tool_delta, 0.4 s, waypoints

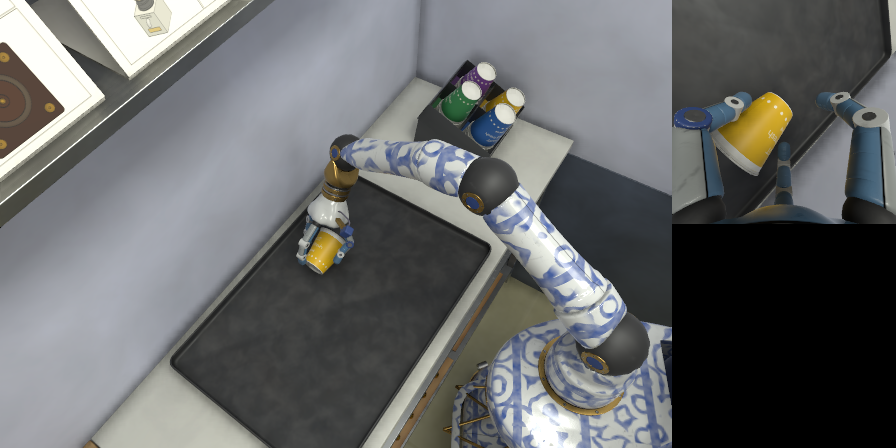R -122 1036 622, -34 84 -43, -94 -27 21, 81, tips 0 -49 147, 42 24 146, -42 24 146. Base. Camera 1111, -6 83 56, 100 7 0

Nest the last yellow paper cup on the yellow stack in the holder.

R526517478534459501508t500496500i504502500m496502500 B500500500
